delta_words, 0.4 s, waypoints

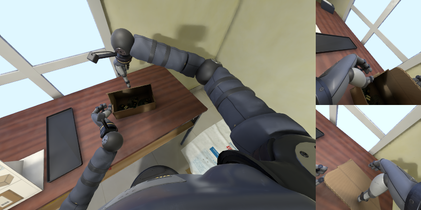R -167 367 424, 5 100 -9, -53 10 84, 96, tips 15 -9 124, 21 103 125, 4 103 125, -13 104 122, -28 102 103. L -260 455 324, 6 27 96, 100 -8 -4, 12, tips 15 -32 124, 21 -59 125, 5 -60 125, -12 -58 121, -27 -59 109. Base. Head -16 54. Camera 1407, 0 81 59, 100 0 0

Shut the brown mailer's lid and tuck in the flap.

R left 1 down 6 near 4 tipaway 0t500499500m500500500r500500500l500500500 L left 32 up 2 near 14 tipnear 5 cw 11 tipright 2 open 24t500511500i500487501m499488500r500485500l500485500 B500500500
